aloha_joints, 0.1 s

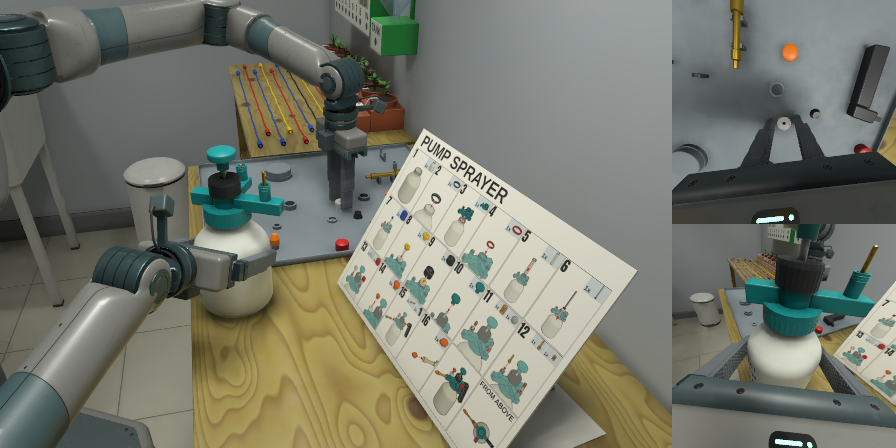R joints 56 23 -77 118 -118 37 -1, 456 189 93, 2 91 -42, 100 -2 0, 117. L joints 89 74 -102 99 88 -77 72, 534 535 20, 0 0 -100, 73 -68 0, 37. Torso joints 631. Base. Camera 836 -485 593, -25 82 -51, 96 29 0
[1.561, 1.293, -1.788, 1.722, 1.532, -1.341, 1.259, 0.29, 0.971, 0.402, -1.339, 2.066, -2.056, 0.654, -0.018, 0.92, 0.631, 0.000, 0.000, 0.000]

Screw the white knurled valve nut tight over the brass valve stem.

[1.560, 1.292, -1.788, 1.719, 1.534, -1.341, 1.265, 0.15, 0.972, 0.402, -1.340, 2.065, -2.052, 0.654, -0.019, 0.84, 0.631, 0.000, 0.000, 0.000]
